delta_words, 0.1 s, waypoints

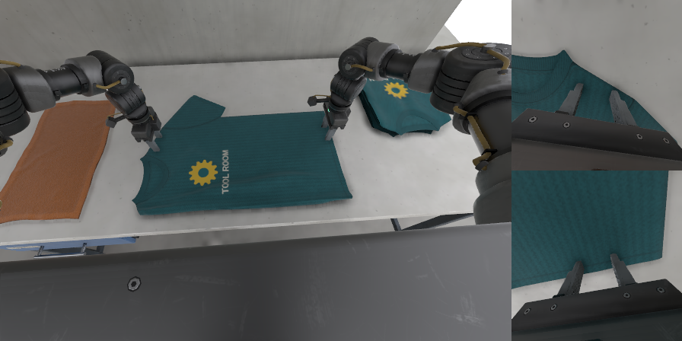R 264 626 501, 0 100 -1, -6 1 100, 50. L -358 626 453, 0 100 0, -7 0 100, 50. Base. Camera 1442, 0 88 47, 100 0 0

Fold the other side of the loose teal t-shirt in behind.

R down 6 tipaway 0 L down 6 B500500500
